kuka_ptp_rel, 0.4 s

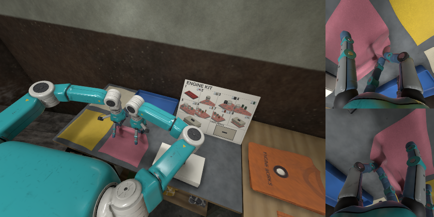R joints 73 49 -56 112 -95 101 162, 423 -167 87, 1 -1 -100, -6 100 -1, 0, tips 0 -15 122, 75 0 122, 0 -2 123, -78 0 121. L joints 100 17 -82 79 -82 83 165, 441 -47 85, 1 0 -100, 10 99 0, 1, tips 0 21 123, 81 0 120, 0 7 122, -75 0 122. Torso joints 361. Base. Camera -24 -373 782, 68 12 -72, 20 -98 3

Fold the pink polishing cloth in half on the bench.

R: PTP_REL {A1 3.34, A2 2.03, A3 -0.98, A4 5.55, A5 4.46, A6 -0.50, A7 5.48}
L: PTP_REL {A1 1.58, A2 2.62, A3 1.37, A4 7.83, A5 0.79, A6 0.83, A7 1.52}
L: GRIP(0.0)
